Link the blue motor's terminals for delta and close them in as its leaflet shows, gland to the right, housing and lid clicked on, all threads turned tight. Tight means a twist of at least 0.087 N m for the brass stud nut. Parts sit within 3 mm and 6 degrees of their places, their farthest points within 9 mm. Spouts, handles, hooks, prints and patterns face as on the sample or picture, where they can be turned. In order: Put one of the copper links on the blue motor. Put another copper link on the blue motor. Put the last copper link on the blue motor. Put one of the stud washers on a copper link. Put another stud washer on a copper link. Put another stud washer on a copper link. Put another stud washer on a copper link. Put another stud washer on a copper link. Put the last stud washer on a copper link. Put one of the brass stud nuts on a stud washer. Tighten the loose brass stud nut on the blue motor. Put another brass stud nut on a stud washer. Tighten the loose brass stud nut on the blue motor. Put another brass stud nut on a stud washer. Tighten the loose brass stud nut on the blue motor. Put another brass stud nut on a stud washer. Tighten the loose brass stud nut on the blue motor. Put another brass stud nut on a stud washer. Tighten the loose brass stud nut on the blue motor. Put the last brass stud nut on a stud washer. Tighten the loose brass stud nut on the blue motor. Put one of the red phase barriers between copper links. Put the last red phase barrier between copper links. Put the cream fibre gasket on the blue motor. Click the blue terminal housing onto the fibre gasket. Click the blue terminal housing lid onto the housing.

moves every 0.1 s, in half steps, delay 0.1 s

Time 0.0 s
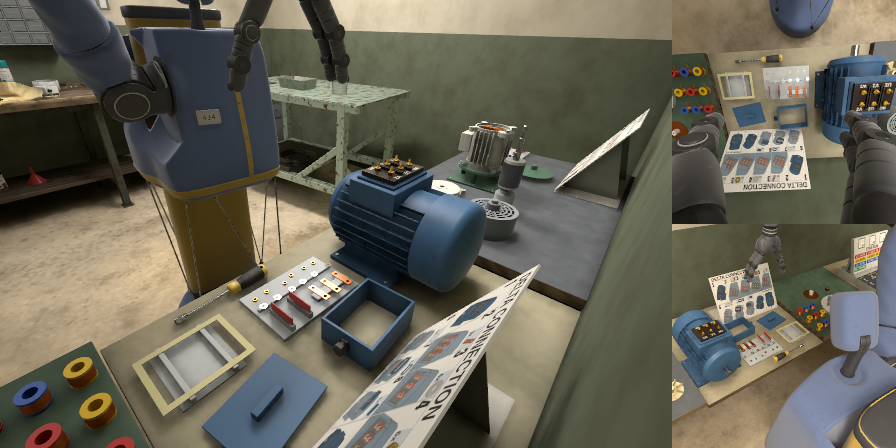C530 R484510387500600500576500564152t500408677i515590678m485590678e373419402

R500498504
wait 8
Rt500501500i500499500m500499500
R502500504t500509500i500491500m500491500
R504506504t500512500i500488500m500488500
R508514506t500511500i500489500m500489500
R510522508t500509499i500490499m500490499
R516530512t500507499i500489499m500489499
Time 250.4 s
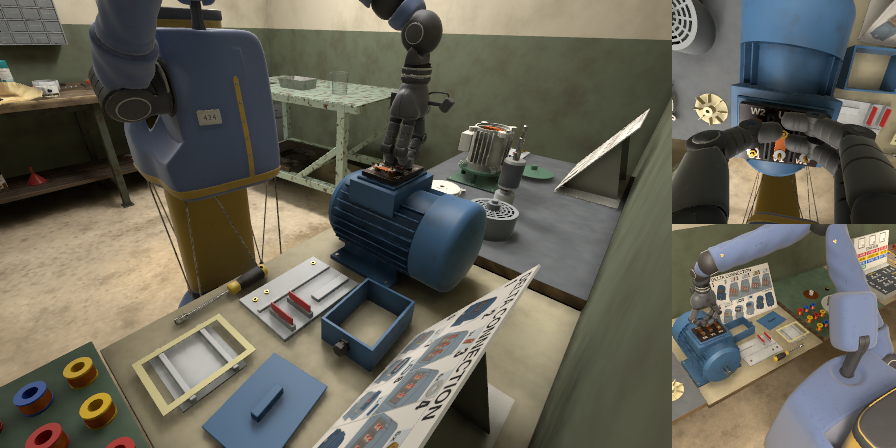C530 R542561431500600500431500427000t500487659i515506658m485512661e435428427

R492500500500610500500
R492500502500608502500e505534454
R492500504500606502500e505532460
R492500506498604502500
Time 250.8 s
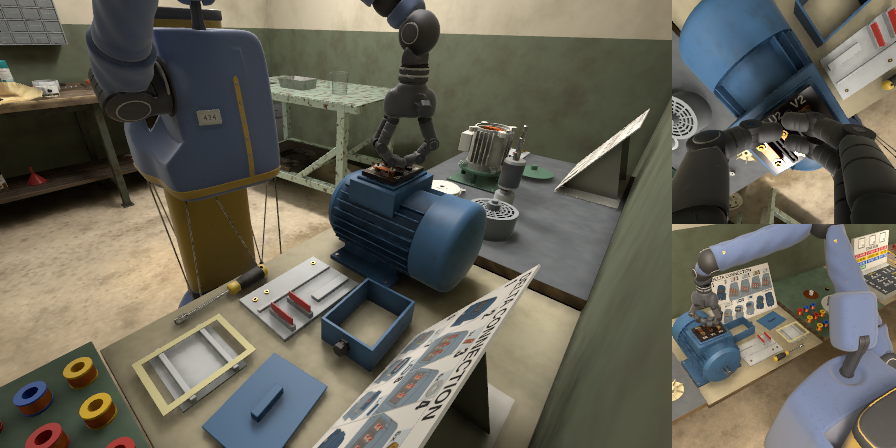C530 R540561430500600500400500509000t500487659i515506658m485512661e434436413

R492502506498602502500
R492502508500602500500
R494502510500602500500e507536464
R494502510500600500500e510532472
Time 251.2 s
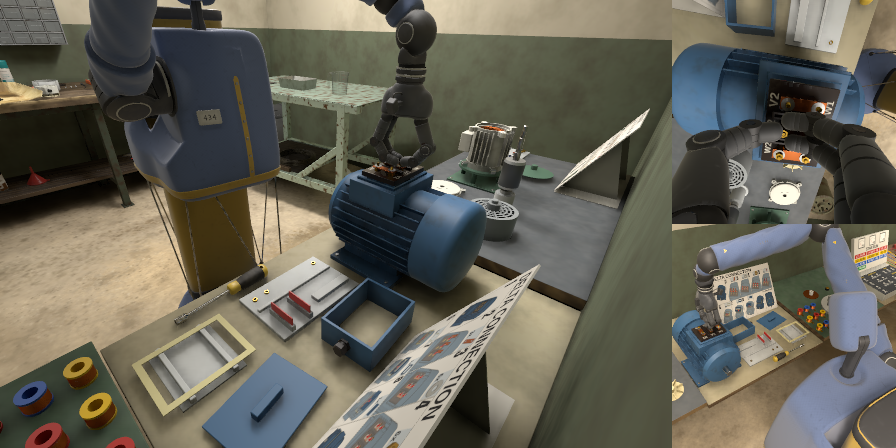C530 R539561431501600500434501575000t500487659i515506658m485512661e434444404

R496502510500592502500e512528480
R498500510500586502500e510520488
R498500512500588502500e512522486
R500502512500596500500e514532480
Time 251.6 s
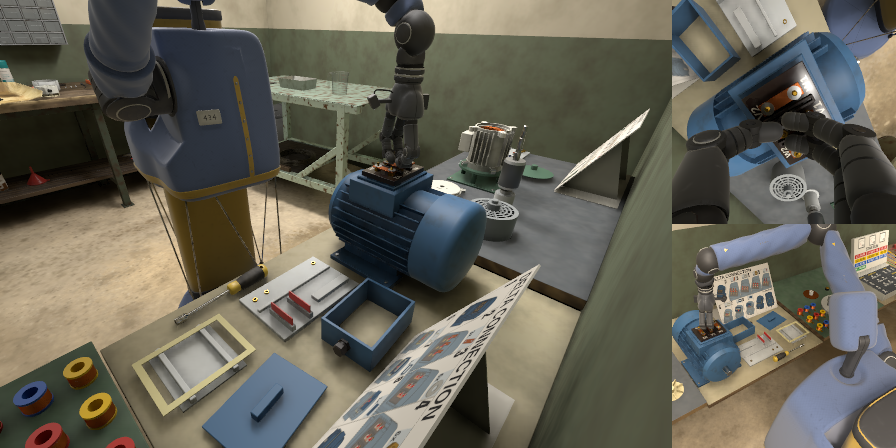C530 R539561432500600500496500600000t500487659i515506658m485512661e435448401

R502502512498600500500e514538476
R502500510498600500500e516538480
R504500510500600500500e516536482
R504500510500598500500e516536482
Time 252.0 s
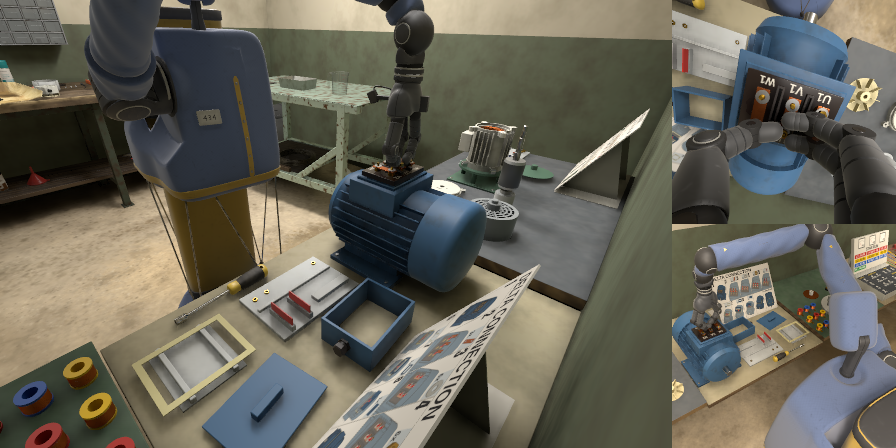C530 R539561434500600499565500576000t500487659i515506658m485512661e437455396

R506500508500598500500e518536484
R506502508500598500500e518534486
R508500506500598500500e518532488
R508500504500598500500e518534488
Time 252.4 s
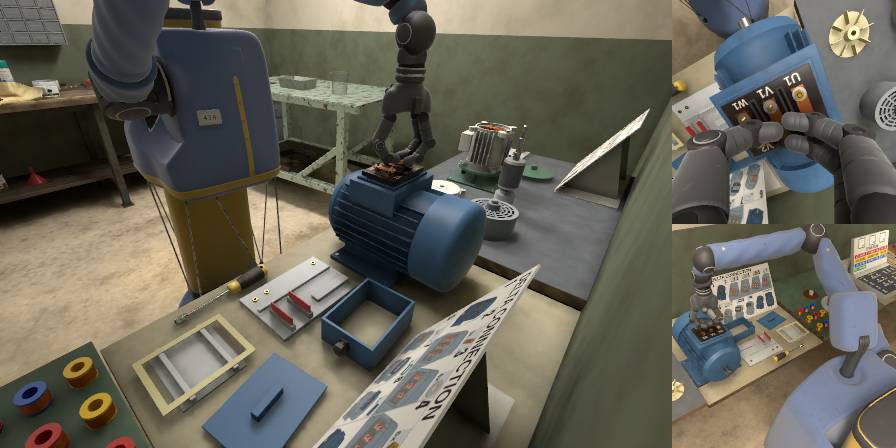C530 R540561434500600500599500514000t500487659i515506658m485512661e440461393

R508500504500600500500e516530490
R506502502500584500500e508504504
R504500502500564500500t500504498m500494497e500478518
R502498502500538500500t500502499m500498499e496472520
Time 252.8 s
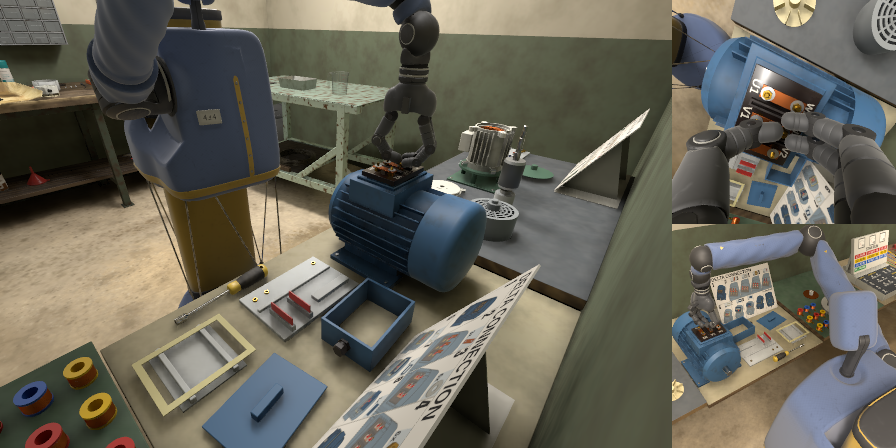C530 R542562434500600500588500453000t500487659i515506658m485512661e441461393

R500498502500514500500t500499500i500501500m500501500e496476516
R500496504500486500500t500498500i500502500m500502500e494468522
R498494504500458500500t500496500i500504500m500503500
R496492506500428498500t500496500i500506500m500503500e490472518
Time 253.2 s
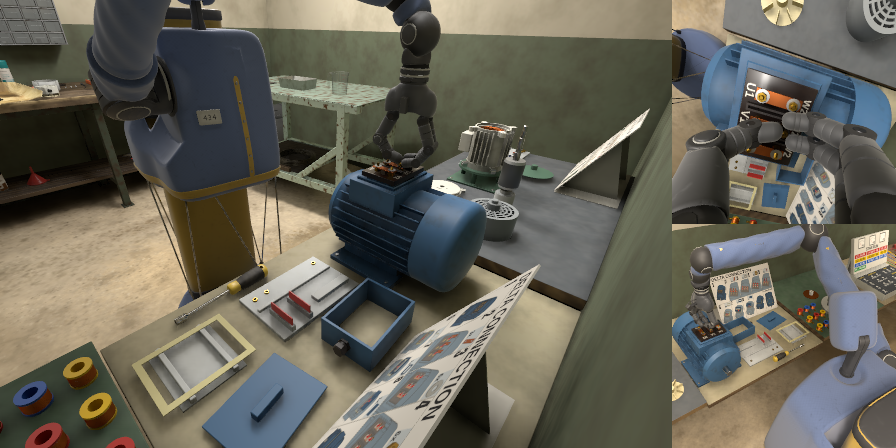C530 R541561434500600500592500460003t500486659i515508658m485514661e440455398

R494494504500408498500i500506501e488470518
R492496502500398500500t500499500
R492498502500396500500i500503502m500500499e492470522
R494498502500400500500e494480514
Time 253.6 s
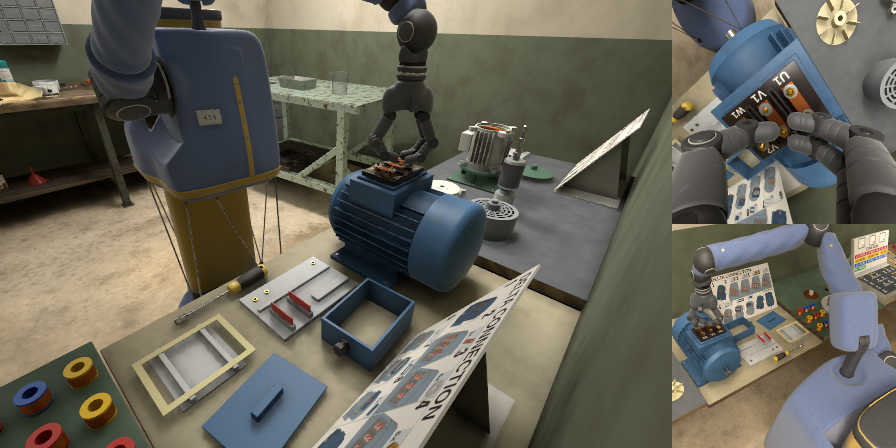C530 R540561434500600500595500530009t500483659i515514659m485516661e437448402

R496496500500410500500
R496498498502414500500
R496498498502406500500e492474524
R496498496500400500500
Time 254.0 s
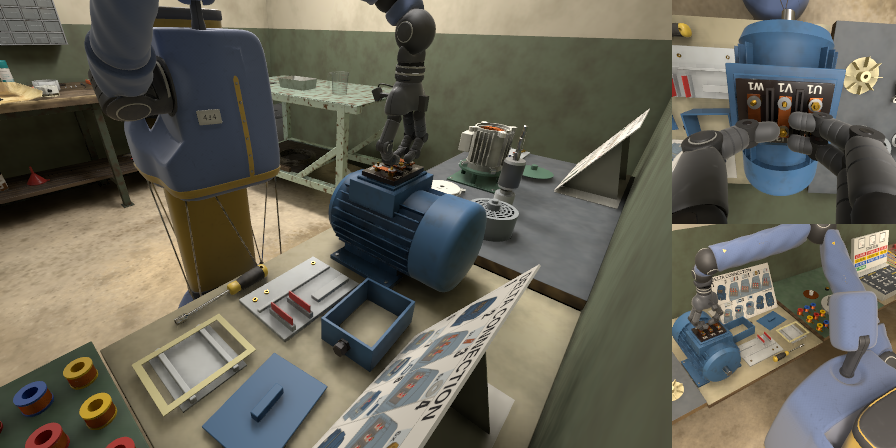C530 R539561434500600500563500578009t500483659i515515660m485515660e435445404

R498496498500396500500
R500496496500396498500e495470534
R500498496500396498500
R500496496500398500500
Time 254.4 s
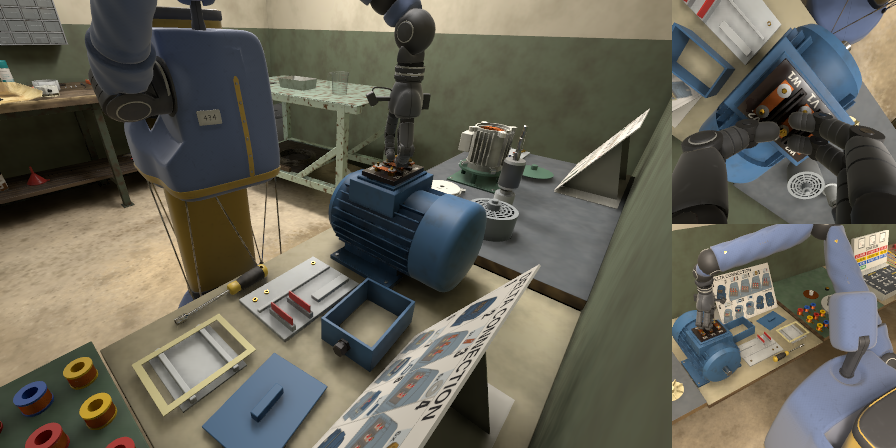C530 R539561432500600500490500599009t500483659i515515660m485515660e433437411

R502496496500398500500e503472542
R504498496500396500500
R506498498500394498500
R506498498500392498500e507478548
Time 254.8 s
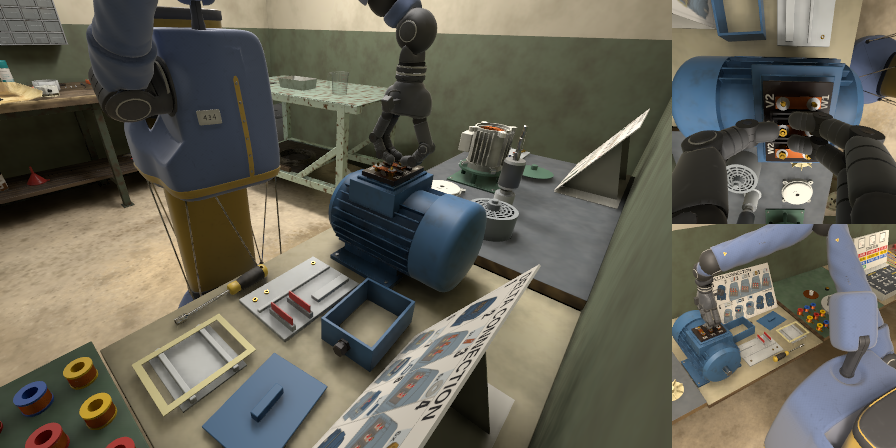C530 R539561431500600500417500556009t500483659i515515660m485515660e433429423

R506498498500392500500
R508496502500390500500
R508498504500390500500e511482554
R506498504500392498500e511482556
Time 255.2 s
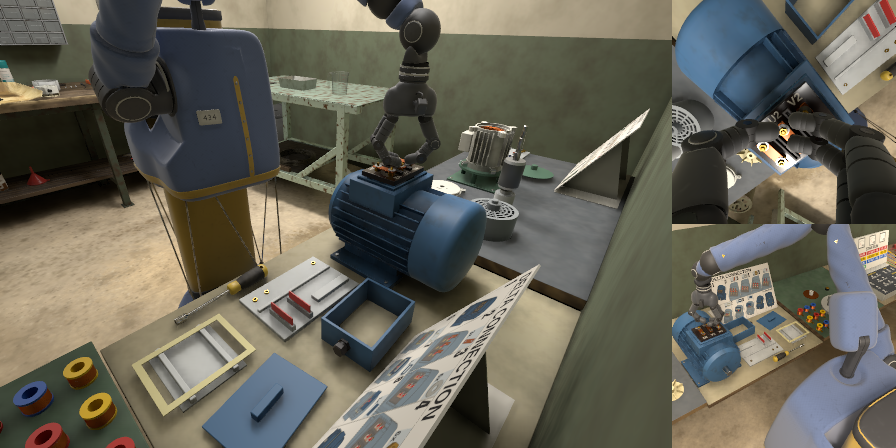C530 R541561430500600500401500489009t500483659i515515660m485515660e434425432

R506498506500390500500
R506496506500392500500
R506498506502398500500
R502500506502410500500
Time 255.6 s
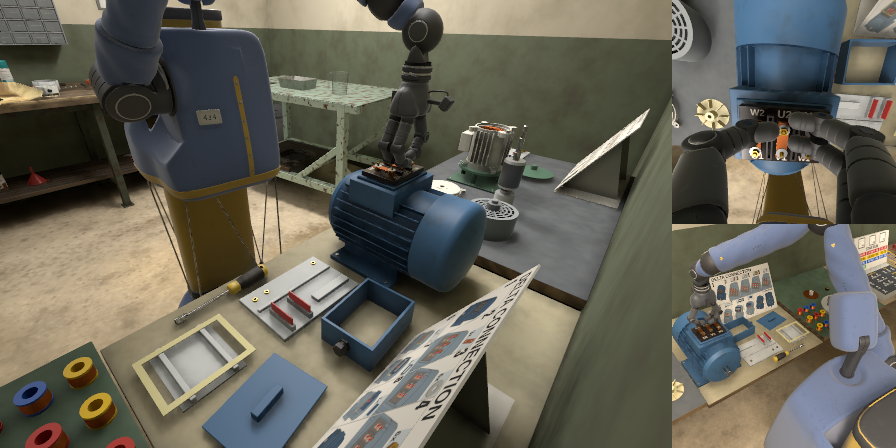C530 R542561431500600500447499415009t500483659i515515660m485515660e437421447

R500500506500418498500e506500514
R500500508500430498500e502506488
R500502506500446500500t500506500i500495500m500495500e502510470
Re504512470
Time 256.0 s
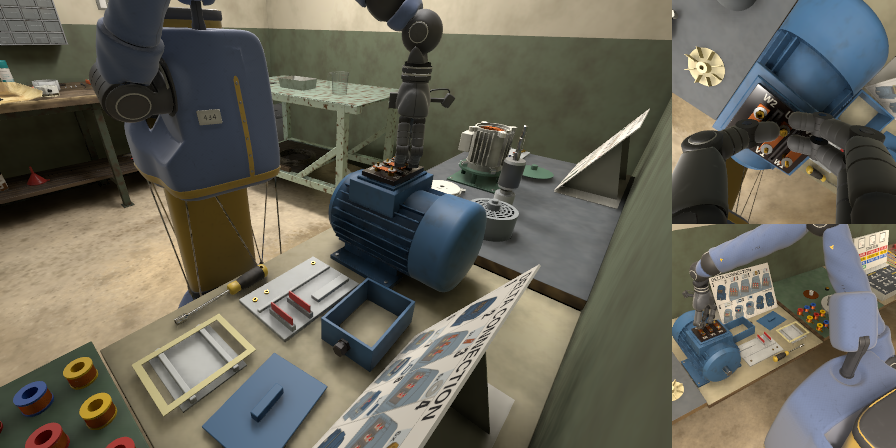C530 R543562432500600500497500400008t500484659i515514660m485515660e437421447

R500498502500496500500i500495500m500495500
R498498502500504500500t500500499i500495500m500495500
Rt500501498i500499499m500499499
Rt500504497i500499499m500497498
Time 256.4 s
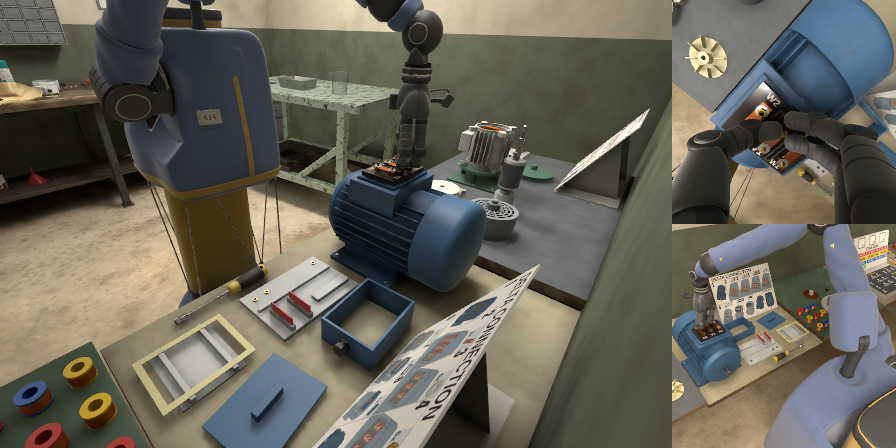C530 R543562432500600500498500400001t500487660i515508660m485512661e437422445

R500498504t500506497i500498498m500496497
R500498502500506500500e504508480
R500498500500526500500t500506497i500497499m500494497e499522442
R500498498500552500500i500498499m500493496e497534414
R498498496500582500500
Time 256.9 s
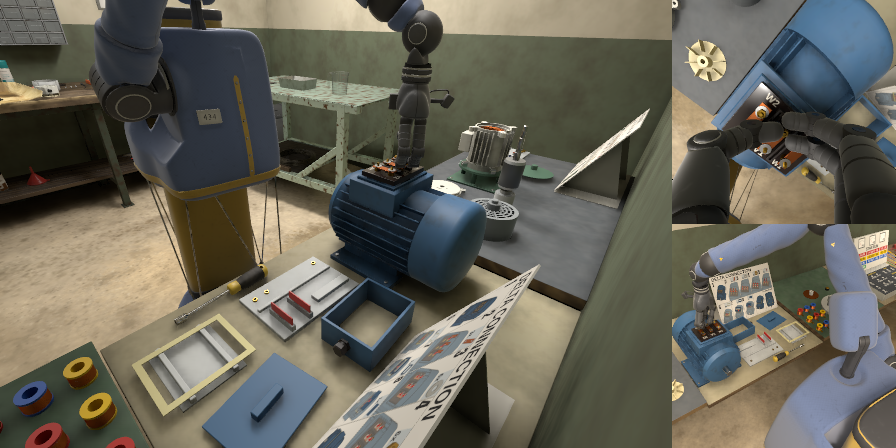C530 R543562432500600500490500401000t500488659i515506658m485513661e437423440

R496498496500602500500
R496498496498610500500
R494500498498610502500
R492500500500610502500
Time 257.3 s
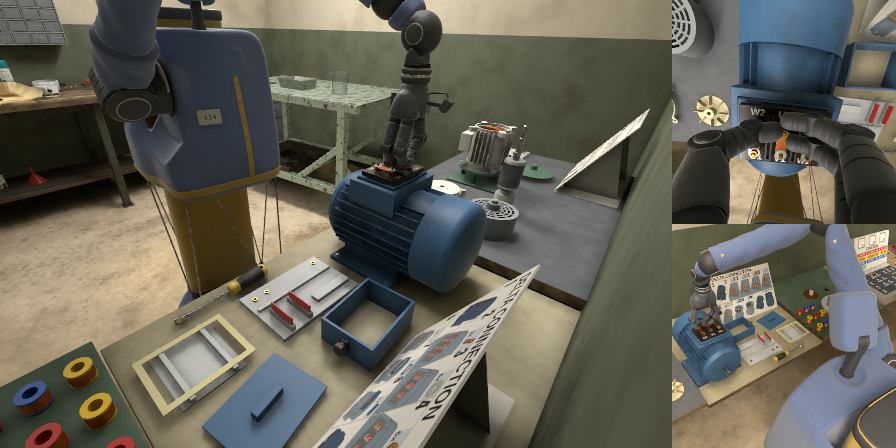C530 R542562431500600500422500438000t500488659i515505658m485513661e435431422

R492500500500608500500
R490500502498608500500e501534454
R490500504498606502500e505532460
R492500506500606502500e505534460
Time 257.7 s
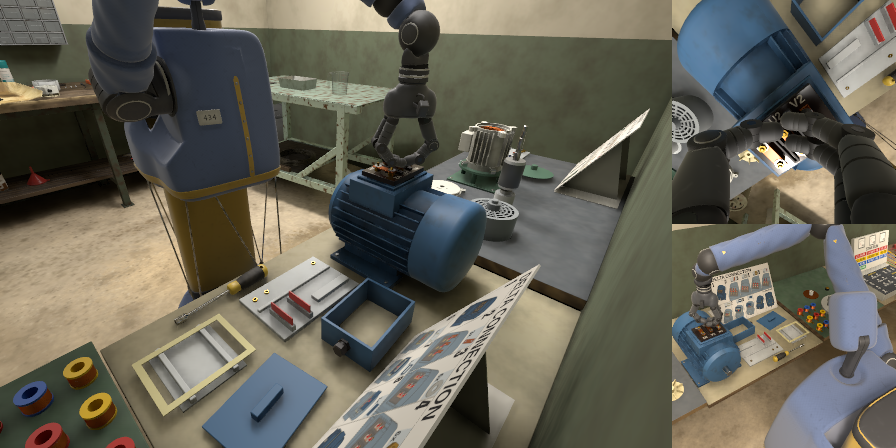C530 R541562430501600500400501503000t500487659i515505658m485512661e434437413

R492500508500604500500
R494500508500598500500
R494500510500592502500
R496500510500586502500e512528480
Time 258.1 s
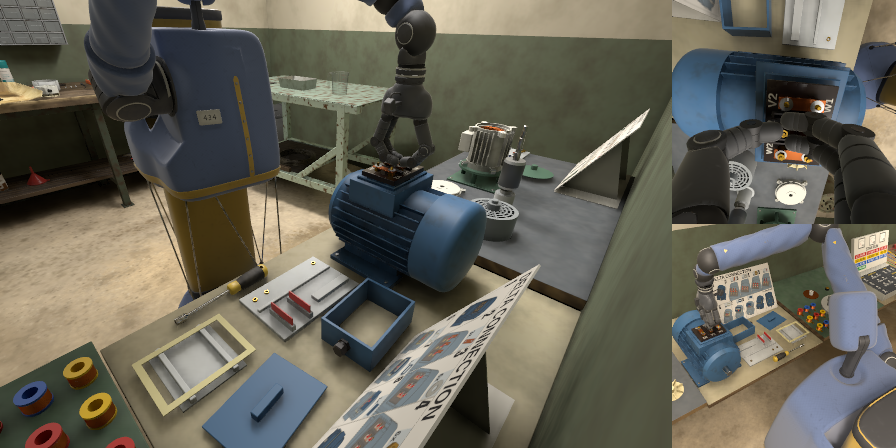C530 R539562431501600500437500578000t500487659i515505658m485512661e435445402

R498500512500586502500e508514492
R498500512500594500500e510520488
R500500512500598500500e512532480
R500500512500600500500e516538478
